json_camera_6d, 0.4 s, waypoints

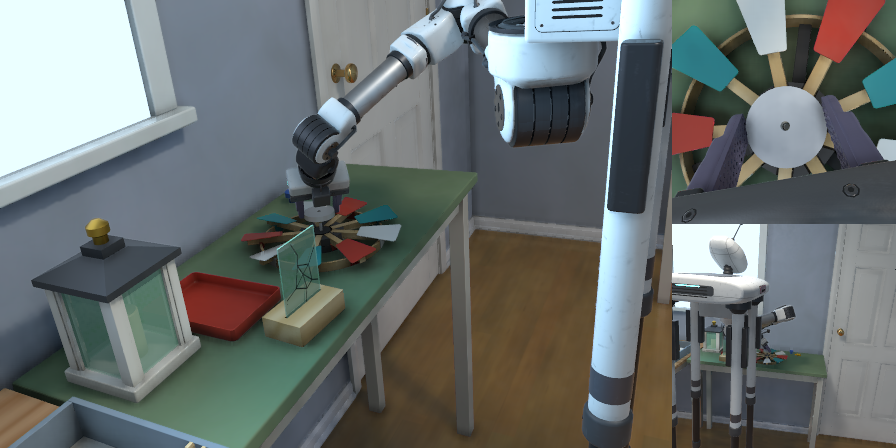R -35 -31 1286, -1 50 86, 98 -16 10, 59. Base. Camera 565, -11 -91 -40
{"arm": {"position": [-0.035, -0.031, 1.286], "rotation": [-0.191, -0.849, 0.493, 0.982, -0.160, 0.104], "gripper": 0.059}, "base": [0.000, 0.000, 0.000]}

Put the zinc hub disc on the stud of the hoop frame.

{"arm": {"position": [-0.034, -0.023, 1.292], "rotation": [-0.191, -0.849, 0.493, 0.982, -0.160, 0.104], "gripper": 0.050}, "base": [0.000, 0.000, 0.000]}
